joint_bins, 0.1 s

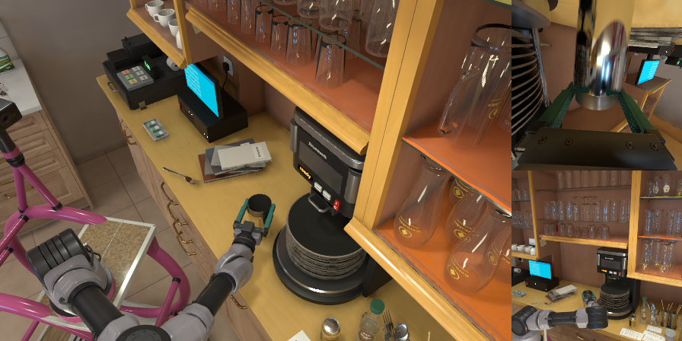R joints -143 -75 -114 123 -86 -33 11, 687 252 1105, 9 100 1, -100 9 -1, 76. Camera 883 -531 2062, -18 69 -70, 98 21 -4

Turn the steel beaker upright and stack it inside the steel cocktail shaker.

128 128 128 128 128 128 128 255
